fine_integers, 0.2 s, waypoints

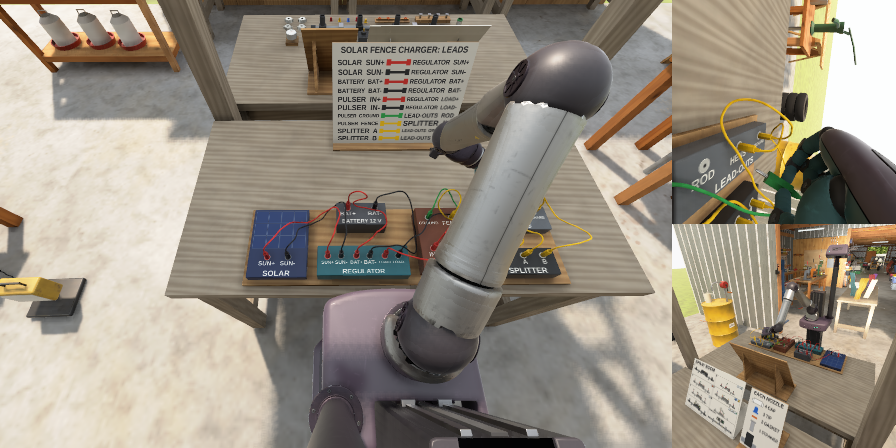R 439 -295 1002, -66 -40 -64, 52 -85 0, 0, tips 18 36 105, 19 57 108, 6 45 62, -10 43 56, -22 42 50. Base. Head 0 62. Camera 7 153 1642, 47 0 -88, 0 -100 0
43919,-29506,100185,25541,7150,-11976,6,1809,3631,10532,1875,5735,10794,629,4539,6235,-999,4328,5575,-2197,4186,5042,0,0,0,-8,10810

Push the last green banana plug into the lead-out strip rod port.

41998,-31352,96597,25448,6945,-12336,0,2056,5745,9168,2366,3535,8898,632,4541,6227,-1011,4348,5561,-2161,4188,5034,-12,1,-1,-7,10808
